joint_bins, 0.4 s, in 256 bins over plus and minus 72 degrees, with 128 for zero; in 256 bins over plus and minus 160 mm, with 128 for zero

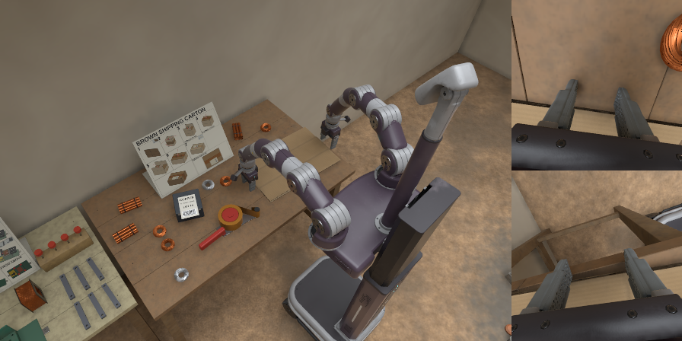R joints 22 57 30 62 0 31 -103, 492 -362 21, 0 0 -100, -99 16 0, 70. L joints -8 73 11 56 0 39 -90, 567 119 12, 0 0 -100, 99 -13 0, 49. Torso joints 776. Base. Camera -274 808 1494, 47 -41 -78, -67 -75 -1

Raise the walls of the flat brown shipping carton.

128 128 128 128 128 128 129 190 128 128 128 128 128 128 128 136 128 128 128 128
